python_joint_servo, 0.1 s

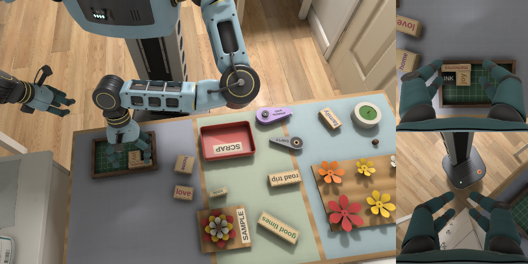R joints 91 69 -106 128 106 -79 -6, 289 -194 93, -37 21 -91, 49 87 0, 26, tips 19 -21 131, 19 21 131, -19 21 131, -19 -21 131. L joints 66 27 -85 115 -135 97 8, 438 53 69, 38 9 -92, 23 -97 0, 70, tips 19 44 131, 19 -42 131, -19 -45 131, -19 42 131. Torso joints 678. Base. Camera 703 312 825, -43 -9 -90, -12 99 -5
right.servo_j([1.589, 1.201, -1.847, 2.230, 1.858, -1.385, -0.104])
right.gripper.move(0.026)
right.move_thumb(0.019, -0.021, 0.131)
right.move_index(0.019, 0.021, 0.131)
right.move_middle(-0.019, 0.021, 0.131)
right.move_ring(-0.019, -0.021, 0.131)
left.servo_j([1.157, 0.474, -1.484, 2.011, -2.350, 1.692, 0.138])
left.gripper.move(0.070)
left.move_thumb(0.019, 0.044, 0.131)
left.move_index(0.019, -0.042, 0.131)
left.move_middle(-0.019, -0.045, 0.131)
left.move_ring(-0.019, 0.042, 0.131)
torso.move(0.678)
base.move(0.000, 0.000, 0.000)

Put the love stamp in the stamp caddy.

right.servo_j([1.589, 1.200, -1.847, 2.230, 1.858, -1.385, -0.103])
right.move_thumb(0.019, -0.020, 0.131)
left.servo_j([1.183, 0.597, -1.472, 2.063, -2.349, 1.634, 0.038])
left.gripper.move(0.078)
left.move_thumb(0.019, 0.047, 0.131)
left.move_index(0.019, -0.048, 0.131)
left.move_middle(-0.019, -0.048, 0.131)
left.move_ring(-0.019, 0.047, 0.131)
